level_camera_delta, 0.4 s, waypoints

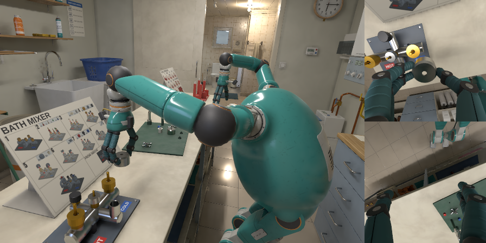R 245 300 1287, 0 100 1, -57 1 -82, 126, tips 0 -75 146, 12 74 147, -12 74 147. L -170 332 618, -1 100 -1, 50 1 86, 41, tips 0 29 145, 12 -29 146, -12 -29 146. Base. Camera 501, 1 33 95, 100 -5 0

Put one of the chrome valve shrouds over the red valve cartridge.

R500500500 L467484402499450500485t500483495i500513497m500512497 B500500500
